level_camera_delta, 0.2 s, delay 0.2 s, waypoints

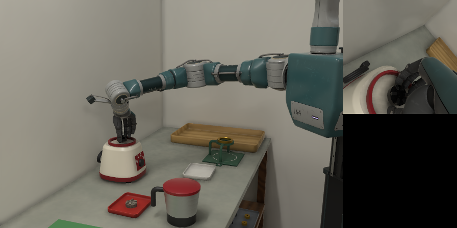R -197 420 1366, 1 100 1, 5 -1 100, 41, tips 15 19 124, 22 75 126, 4 75 126, -13 69 122, -28 71 109. Base. Camera 579, 0 23 97, 100 0 0

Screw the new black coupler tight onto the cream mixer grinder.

R502502500498405500508t500496500i499504499m500503500r500509500l500510500 B499500499
